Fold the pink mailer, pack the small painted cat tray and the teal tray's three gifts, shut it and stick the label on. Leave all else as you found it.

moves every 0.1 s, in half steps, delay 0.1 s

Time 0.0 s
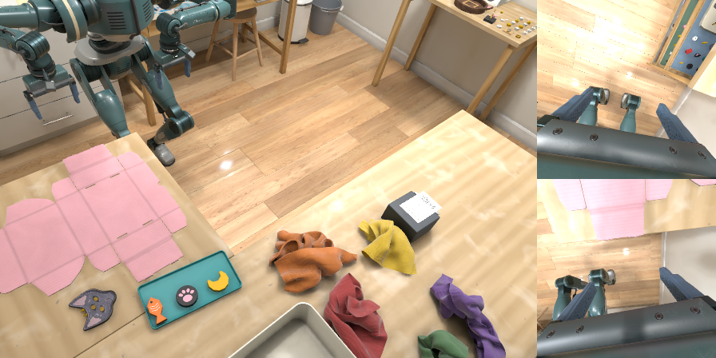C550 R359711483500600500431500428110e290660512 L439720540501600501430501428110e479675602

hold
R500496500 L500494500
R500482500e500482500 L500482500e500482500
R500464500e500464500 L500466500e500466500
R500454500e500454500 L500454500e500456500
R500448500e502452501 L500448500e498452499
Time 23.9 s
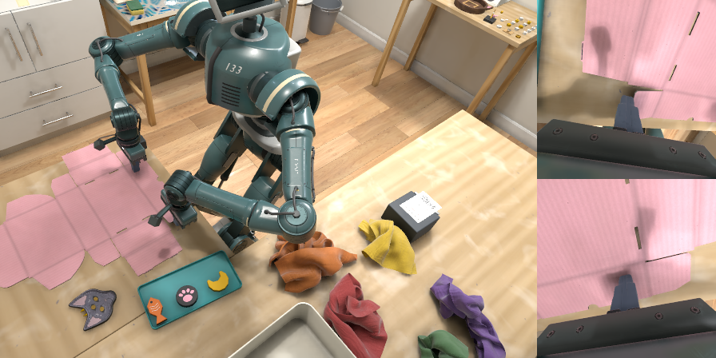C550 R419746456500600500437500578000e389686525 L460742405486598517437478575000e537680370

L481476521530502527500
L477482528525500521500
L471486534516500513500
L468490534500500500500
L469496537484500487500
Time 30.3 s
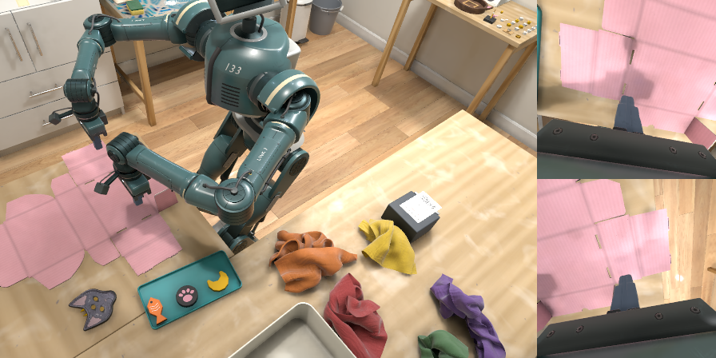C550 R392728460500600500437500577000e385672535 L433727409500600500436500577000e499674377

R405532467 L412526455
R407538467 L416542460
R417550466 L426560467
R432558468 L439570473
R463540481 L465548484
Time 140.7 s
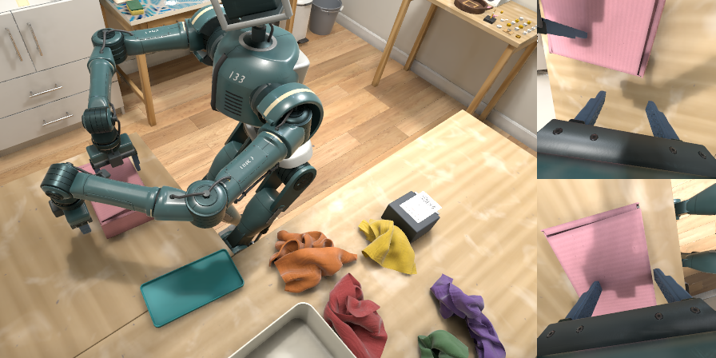C550 R417723431504600503584495554091e402665504 L403718388486597522552526418070e485670371

R500492500499500502500
hold
hold
R486508489498496503500
R471518479496494507500
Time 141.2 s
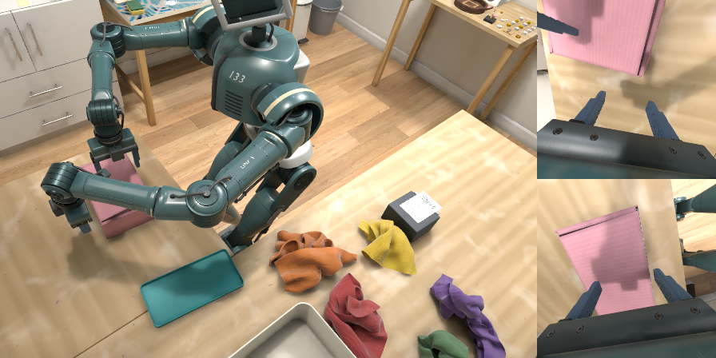C550 R417720431500600500585500553091e401661505 L403718388486597522552526418070e485669371

R478526483
R493528493
R498528499
R498528499
R498526499
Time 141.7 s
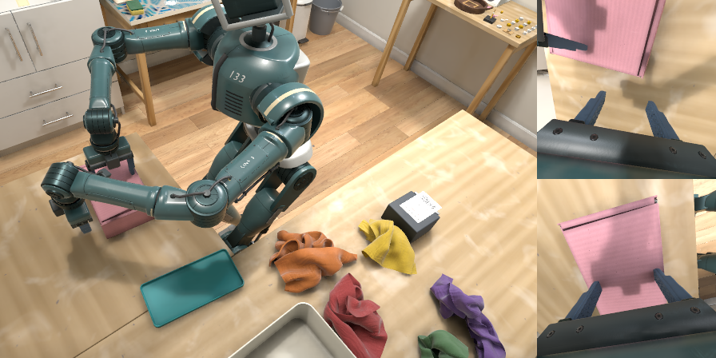C550 R413726428497600498583503556091e402664503 L403718388486597522552526418070e485669371

R498520499
hold
R498504499
hold
hold
R498496499 L529490488489524510488
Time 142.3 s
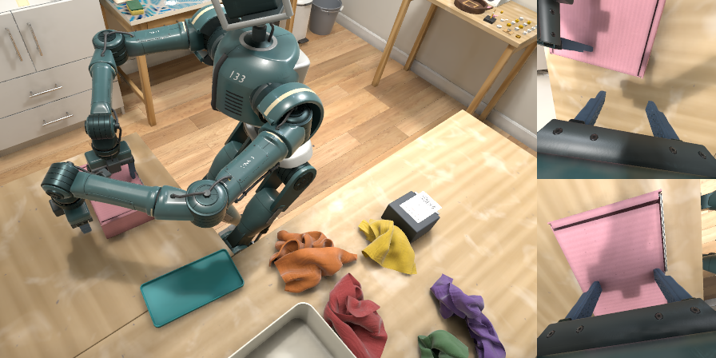C550 R413729428498600498583503555091e402666503 L403718388486597522552526418070e485669371

R498484499 L560480477477546521477
R501460498 L572474473472554525500
R502444501500500500487 L572474477473554523476
R499452502500500500500 L569478478473554523500
R500468500500500500473 L570484476473554523492
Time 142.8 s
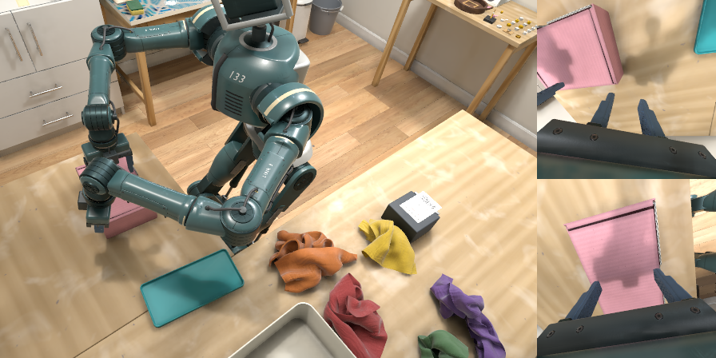C550 R413721428497600498583503555086e402662503 L420712382474596509508512401037e503668360

R502476504 L572488477472556522500
R500480514500500500477 L571492479472556522500
R495480544 L571496479473554523500
R493480577500500500483 L572500477473554523500
R493482603 L571502479473554523500
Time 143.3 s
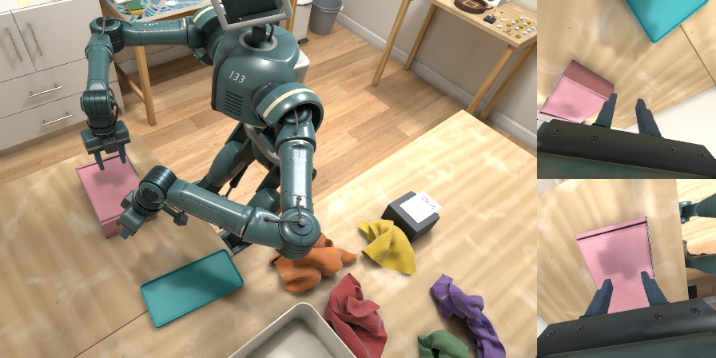C550 R412714435497600498583504555046e400659508 L439709375455589503457482412033e533667354

R492486616500500500484 L572502480474554521500
R490486622 L572502480473556520500
R489486624503500499483 L572502480472556522500
R490488622 L571502482473554523500
R492488619501500498484e525496623 L570502483473552523500
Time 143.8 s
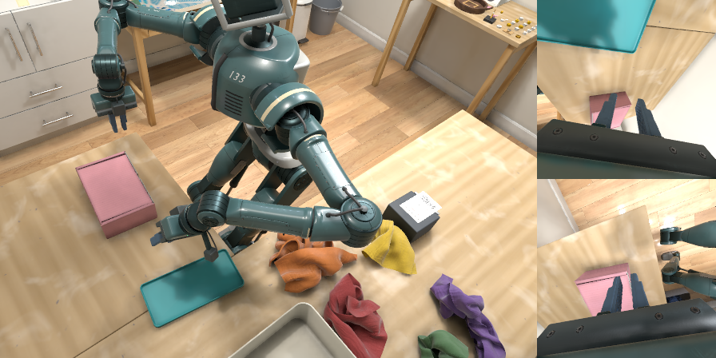C550 R410710467497600498583504555012e398657539 L460710369439579510428450452033e565663360

R492488616e536494621 L569504482474552521500e576478549
R491488611 L567502484475550520500e559492545
R495492578 L567502484474550521500e555506545
R497496534 L569502485473552520500
L554502487478542516500
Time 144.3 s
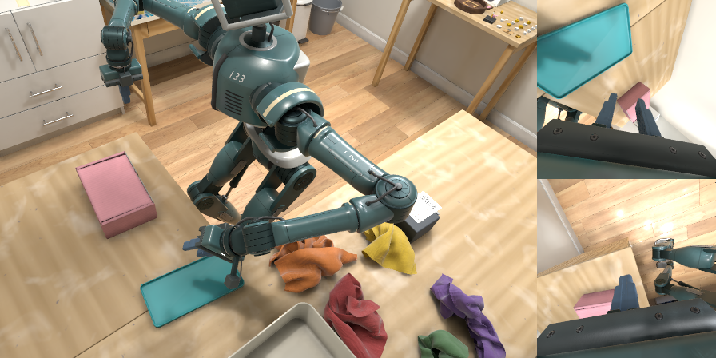C550 R409707494497600498583504555000e408657569 L479710365431569523430429501033e585659373

R498500499 L525502495490522508500
hold
hold
hold
B498500503
B493502510
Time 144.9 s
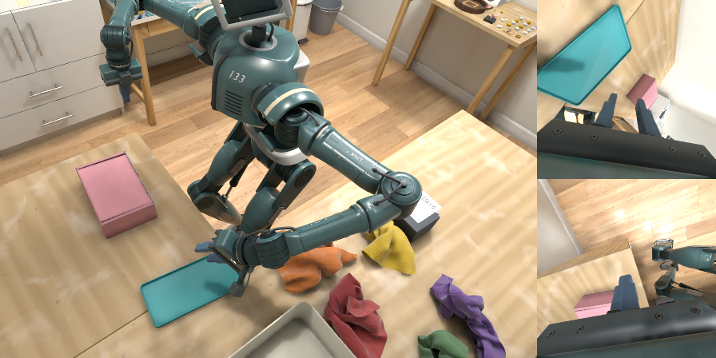C550 R409707494497600498583503555000e409657570 L484710363431566529435426516033e589660377

B485505520
B476508530
B468510540
B461512549
B455514557
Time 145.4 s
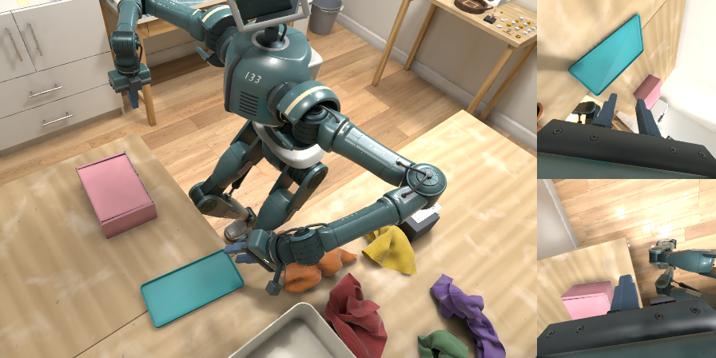C550 R419707487498600498578503563000e412657562 L505711364429567522434426510033e609660387

L502500501 B450515564
B446515569
B443515573
B441516576
B440517577
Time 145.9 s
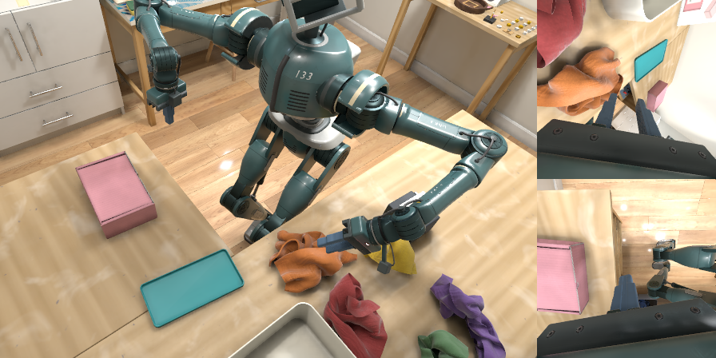C550 R450707472498600498560503580000e424657543 L564711374425566504433426493033e659660423

B440517577
B441516575
B443515573
B446515568
B451514562
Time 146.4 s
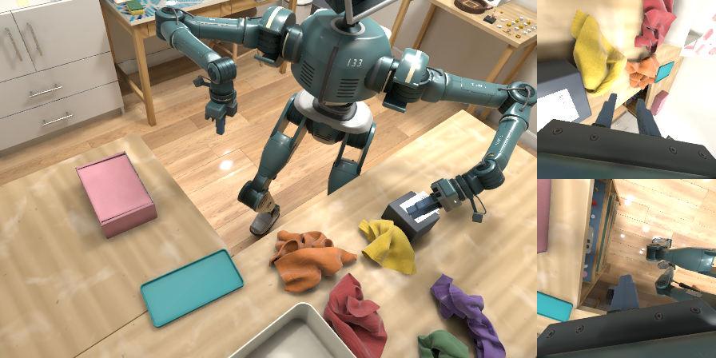C550 R490707465499600497534503594000e444657526 L627711405427566482438426474033e704660479

B457513555
B464511548
B471509539
B478507529
B486505518
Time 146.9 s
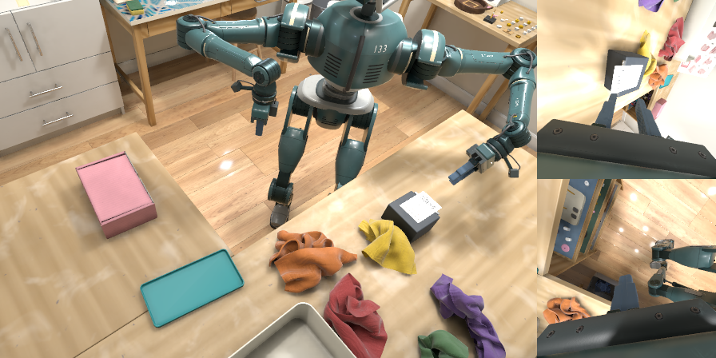C550 R517707468499600497514503599000e460657518 L664711437433566467445425462033e724660524

B494502508
hold
hold
hold
hold
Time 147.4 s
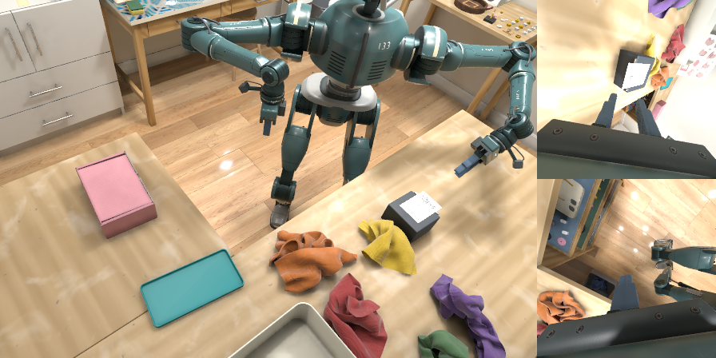C550 R521707468500600497511503599000e463657517 L669711443434566465446426461033e726660532

hold
hold
L485522486500502500500
L472546473
L467554469500502500500
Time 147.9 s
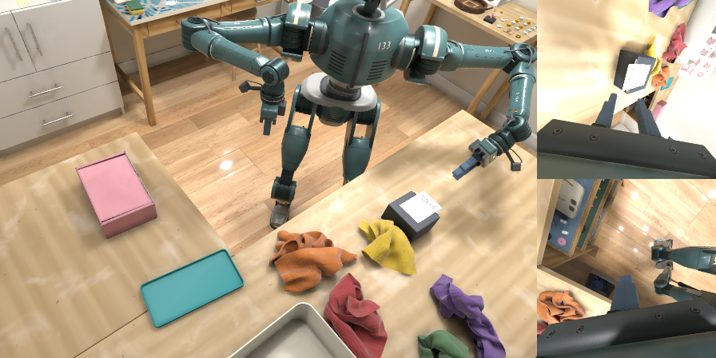C550 R522707469500600497511503599000e463657517 L667714441433566466446426461033e726660530

L470548473500502500500
L474542478
L480536483
L489522491
L497508498
